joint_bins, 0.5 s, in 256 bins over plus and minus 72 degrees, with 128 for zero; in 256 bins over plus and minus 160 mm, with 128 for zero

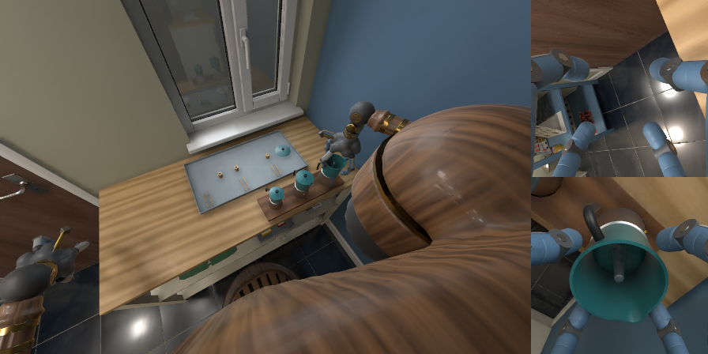R joints 107 78 -103 121 73 -86 112, 402 -594 174, 0 0 -100, -11 -99 0, 106, tips 0 -63 179, 63 -1 179, 1 62 179, -63 0 179. L joints -68 -49 71 127 11 -73 120, 560 577 155, 59 40 -70, 28 -92 -29, 90, tips 0 55 179, 54 0 179, 0 -55 179, -54 0 179. Torso joints 466. Base. Head -29 57. Camera 94 -35 858, 48 -26 -83, -48 -88 0

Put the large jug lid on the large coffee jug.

128 131 133 130 133 125 125 138 128 128 128 128 128 128 128 128 128 128 128 128 128 128 128 128 128 128 128 117 128 128 128 128 128 128 128 128 128 128 128 128 128 128 128 128 128 128
